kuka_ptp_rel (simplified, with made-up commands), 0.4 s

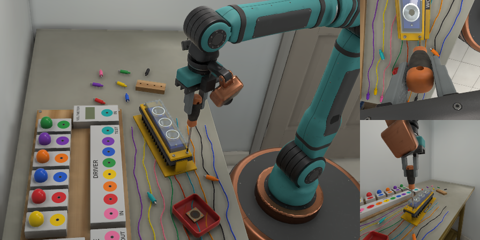R joints -22 -8 96 0 91 -98, 539 192 228, 0 0 -100, -87 -49 0, 32. Camera 772 1084 971, -17 -74 -65, -99 13 10

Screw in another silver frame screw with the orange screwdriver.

PTP_REL {A1 0.07, A2 -0.04, A3 0.34, A4 0.07, A5 -0.32, A6 30.86}
GRIP(22.7)
